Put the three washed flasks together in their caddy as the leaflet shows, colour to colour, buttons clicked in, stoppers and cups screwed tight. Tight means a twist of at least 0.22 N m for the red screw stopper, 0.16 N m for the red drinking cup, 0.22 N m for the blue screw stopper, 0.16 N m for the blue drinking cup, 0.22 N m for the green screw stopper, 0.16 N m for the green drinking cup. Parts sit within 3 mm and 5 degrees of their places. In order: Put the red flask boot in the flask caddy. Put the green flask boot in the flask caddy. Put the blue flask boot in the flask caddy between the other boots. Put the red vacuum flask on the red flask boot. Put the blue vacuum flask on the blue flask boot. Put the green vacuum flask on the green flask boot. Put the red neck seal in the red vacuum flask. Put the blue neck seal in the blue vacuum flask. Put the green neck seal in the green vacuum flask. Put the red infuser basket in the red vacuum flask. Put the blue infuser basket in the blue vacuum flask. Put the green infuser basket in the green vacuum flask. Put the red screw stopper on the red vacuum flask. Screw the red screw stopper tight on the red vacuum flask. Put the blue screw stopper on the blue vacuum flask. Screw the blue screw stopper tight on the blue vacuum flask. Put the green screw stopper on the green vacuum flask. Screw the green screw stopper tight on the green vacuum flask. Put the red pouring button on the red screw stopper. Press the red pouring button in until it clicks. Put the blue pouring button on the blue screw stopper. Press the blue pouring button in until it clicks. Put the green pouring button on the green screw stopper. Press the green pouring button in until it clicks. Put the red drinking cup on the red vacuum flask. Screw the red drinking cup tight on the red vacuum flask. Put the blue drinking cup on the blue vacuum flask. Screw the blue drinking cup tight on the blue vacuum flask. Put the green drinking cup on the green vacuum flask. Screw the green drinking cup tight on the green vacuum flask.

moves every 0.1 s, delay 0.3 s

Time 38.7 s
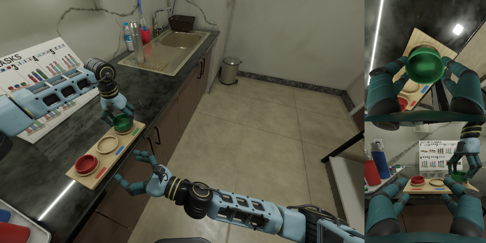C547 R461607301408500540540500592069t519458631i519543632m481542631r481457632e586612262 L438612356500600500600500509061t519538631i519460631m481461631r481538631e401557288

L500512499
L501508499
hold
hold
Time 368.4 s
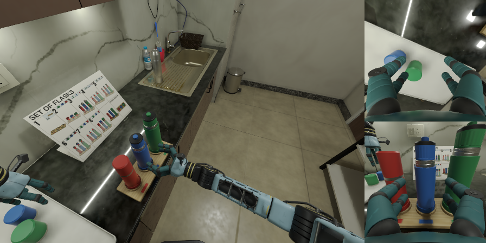C547 R474637327408500538538500592075t519455631i519545631m481545631r481454631e583613263 L367637285501600500597499525072t519544631i519455631m481456631r481544631e377554214

L474519490
L488511495
hold
L500500499500500501500
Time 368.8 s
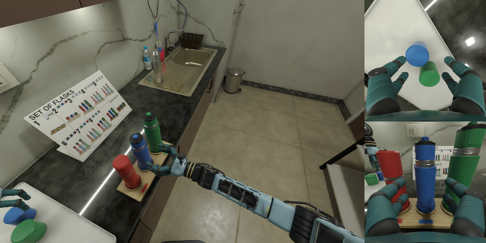C547 R474637327408500538538500592075t519455631i519545631m481545631r481454631e583612263 L352645279501600500585499553072t519544631i519455631m481456631r481544631e376555216

R501499499
hold
L501502499t500495500i500504500m500505500r500495500
L500513500
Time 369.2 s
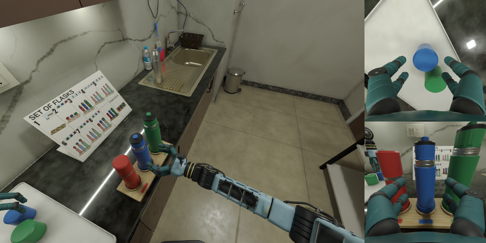C547 R474637327408500538538500592075t519455631i519545631m481545631r481454631e583613262 L349647278500600500584500554072t519544631i519455631m481456631r481544631e376555217

L500524501t500495500i500504500m500505500
L500526502t500495500i500505500m500505500r500495500
L500520501t500495500i500505500m500505500r500495500
L501511499t500495500m500505500r500495500
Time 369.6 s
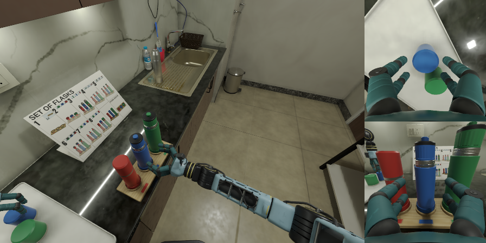C547 R474637327408500538538500592075t519455631i519545631m481545631r481454631e583613263 L349653279500600500584500554064t519539631i519459631m481460631r481540631e375555220

Lt500495500i500505500m500505500r500495500
Lt500495500i500505500m500505500r500495500
Lt500495500i500505500m500505500r500495500
Lt499500500i500505500m500501500r500495500
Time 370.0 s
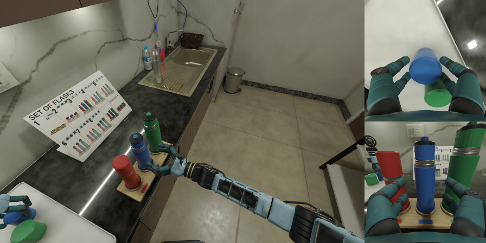C547 R474637327408500538538500592075t519455631i519545631m481545631r481454631e583613262 L349657279500600500584500554054t519534631i519463631m481465631r481535631e375556223

Lt500501500i500505500r500495500
Lt500497499i500504499m500505499r500496499
L501498500t500490498i500512497m500514497r500488497
L501494499t500484496i500521494m500523494r500479494
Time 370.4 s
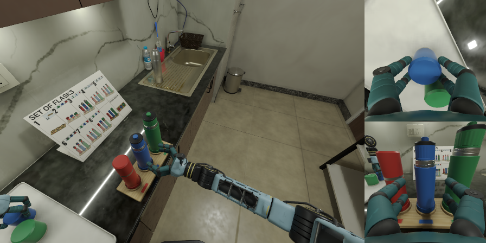C547 R474637327408500538538500592075t519455631i519545631m481545631r481454631e583613263 L349657279500600500584500554049t518533631i519467631m481466631r481531631e375556223

L501489499t500483496i500524493m500525493r500476493
L501484499i500523494m500524494
L501482499t500485497
L501486499
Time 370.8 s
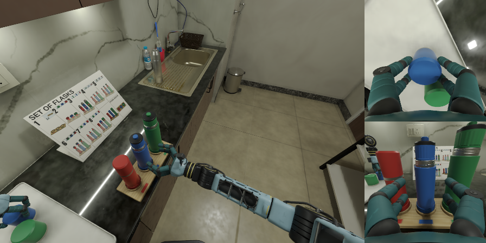C547 R474637327408500538538500592075t519455631i519545631m481545631r481454631e583613262 L349655279500600500584500553045t519530630i519469631m481468631r481530631e375556222

hold
hold
hold
R495499502 L504491504
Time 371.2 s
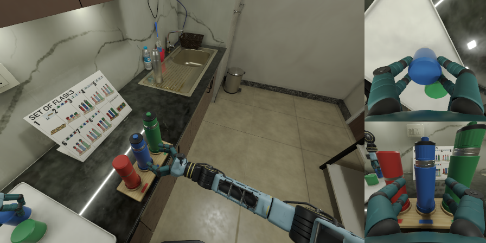C547 R474637327408500538538500592075t519455631i519545631m481545631r481454631e583613263 L349651279500600500584500554044t519530630i519469631m481469631r481530631e375555220

R489499504 L509482509500498500500
R480499508 L518473521500491500500
R474500510 L528469531500482500500e500502505
R471499511 L541466536500471500500
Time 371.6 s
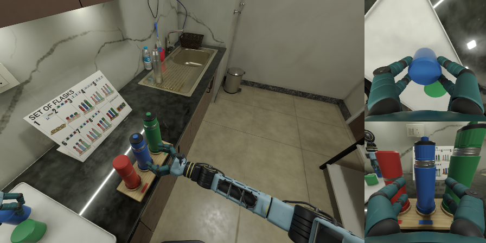C547 R472637328408500538538500592075t519455631i519545631m481545631r481454631e582613264 L350649281500600500584500554044t519530630i519469631m481469631r481530631e375555219

R473499511 L551464536500462500500
R479499509 L559463530500455499500
R485499505 L563463526500451499500
R492499502 L564464523500449499500
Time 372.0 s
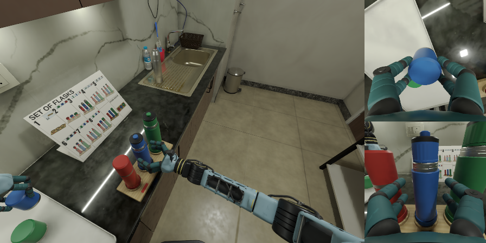C547 R461637333408500538538500592075t519455631i519545631m481545631r481454631e572613268 L365635294499600500558500582044t519529630i519469631m481469631r481530631e375555221

L563465523500448499500
L561466524500447499500
L559467525500447499500
L559467526500447499500
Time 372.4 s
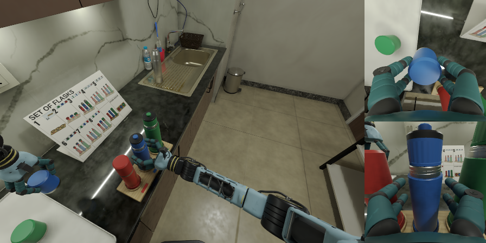C547 R458637334408500538538500592075t519455631i519545631m481545631r481454631e567613270 L387623303499600500497500600044t519529630i519469631m481469631r481530631e374554227

L559467525500447499500
Re499500501 L560466525500446499500e508490550
L560465524500446499500e512487552
L561464525500447499500e517484554
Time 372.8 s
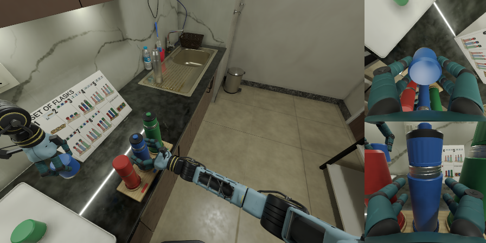C547 R458637334408500538538500592075t519455631i519545631m481545631r481454631e567613269 L405612312499600500443499582044t520529630i519469631m481469631r481529631e374553242

L562465526500448499500e523483556
L564468527500451499500e530481557
L565473528500455499500
L563482526500465499500
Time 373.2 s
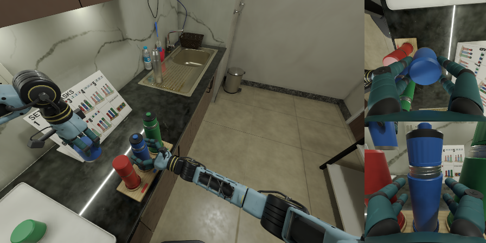C547 R458637334408500539539500592075t519455631i519545631m481545631r481454631e567613269 L429598322499600500402499521044t520529630i519469631m481469631r481529631e380548261

L558491523500475499500
L544499517501484499500
L529504511501490499500
L515505505
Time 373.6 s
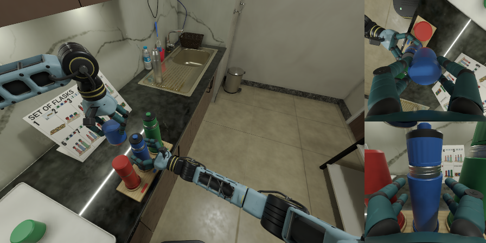C547 R457637334408500539539500592075t519455631i519545631m481545631r481454631e567613269 L451592332499600499402499480044t520529630i519469631m481469631r481529631e393542279

hold
hold
hold
R501499499
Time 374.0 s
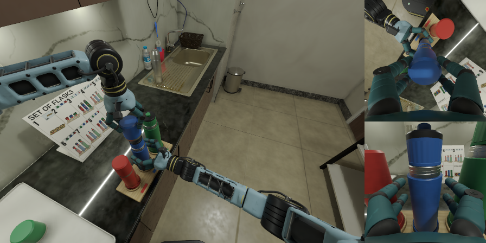C547 R457637333408500538538500592075t519455631i519545631m481545631r481454631e567613269 L456593334500600500403500474044t520529630i519469631m481469631r481529631e398542284

L501499499
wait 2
Lt498486497i501523494m501523494r501477493
Li501523494m501523494r501477493
Rt500505500i500495500m500495500r500505500 Li501523494m501523494r501477493
Rt500506500i500494500 L501503499500498500500t499486497i501523494m501523494r501477493
R501499499501501500500m500495500r500505500 L502507499500496500500i501523494m501523494r501477494
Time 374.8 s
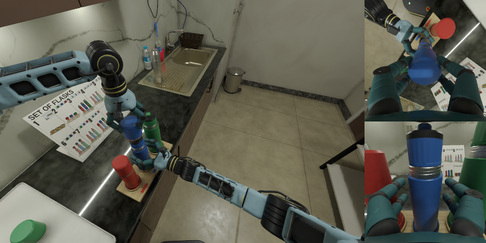C547 R458636333408500538538500592075t519455631i519545631m481545631r481454631e567613269 L456593334500600500403500474044t519529630i519469631m481469631r481529631e398542284

Rt500505500i500495500m500495500r500505500 L502514499500495500500i501523494m501523494r501477494
Rt500505500i500495500m500495500r500505500 L501520499501495500500i501523494m501523494r501477493
R501499499500500500500t500505500i500495500m500495500r500505500 L501524499501495500500i501523494m501523494r501477493
Rt500505500i500495500m500495500r500505500 L500525499500495500500i501523494m501523494r501477493
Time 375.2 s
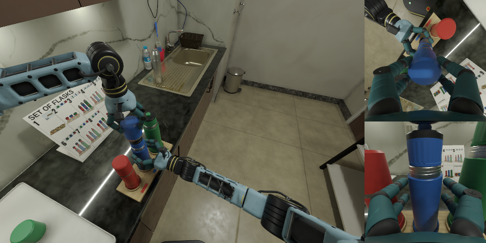C547 R458636334408500539539500592064t519460631i519541631m481541631r481459631e567613269 L456595334500600500404500471044t519529630i519469631m481469631r481529631e398543285

Rt499500500i500499500m500499500r500505500 L501525499500495500500i501523494m501523494r501477493
Rt500504500i500494500m500494500r500505500 L501525498500495500500i501523494m501523494r501477493
Rt500513498i500480497m500480497r500519497 L501520498i501523494m501523494r501477493
Rt500523495i500466491m500466491r500532491 L501512499501501500500i501523494m501523494r501477493
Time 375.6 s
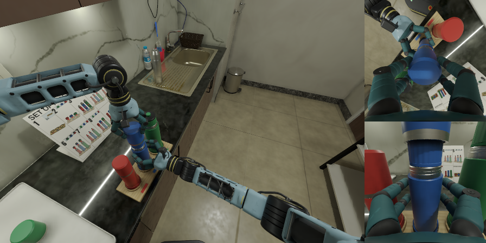C547 R458636333408500539539500592058t519464631i519538631m481538631r481463631e567613269 L456605334500600500406500465044t519529630i519469631m481469631r481529631e398546285

Rt500526493i500462488m500462488r500537488 L501505499501521500500i501523494m501523494r501477493
R501500499 L501502499500544500500i501523494m501523494r501477493e500499500
Rt500524494 L501500499500561500500i501523494m501523494r501477493
L501500499500568500500i502523494m502523494r502477493
